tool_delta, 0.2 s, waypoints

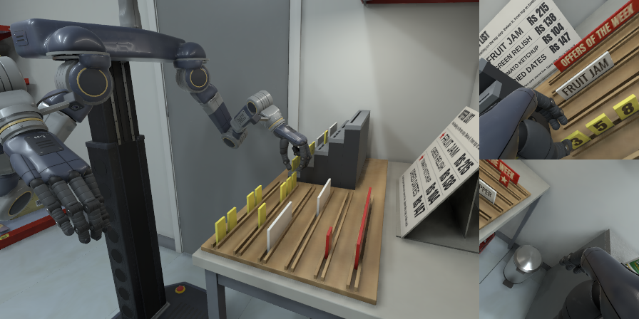R -258 203 383, 0 100 0, 88 0 -47, 96, tips 15 -12 123, 21 106 124, 4 106 125, -13 107 122, -28 104 102. L 168 286 847, 7 100 -4, -87 8 48, 21, tips 15 -29 125, 23 -64 125, 6 -65 125, -10 -40 66, -22 -39 59. Base. Camera 378, -1 29 96, 100 3 0

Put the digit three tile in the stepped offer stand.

R500500500500500500500 L499500500500500500501t500500500i500499500m500500500l501500500 B500500500
